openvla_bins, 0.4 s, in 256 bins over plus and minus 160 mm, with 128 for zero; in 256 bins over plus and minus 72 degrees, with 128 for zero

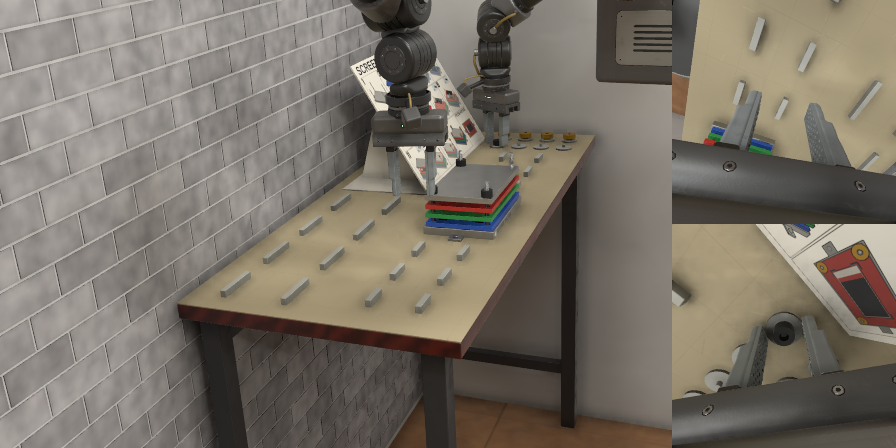R 382 -201 2043, 9 93 35, -57 -24 79, 35. L 123 -58 1362, 9 93 35, -96 -1 27, 44. Base. Camera 569, -9 -93 -35

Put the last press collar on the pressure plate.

128 128 128 128 128 128 34 128 128 128 128 128 128 101 128 128 128
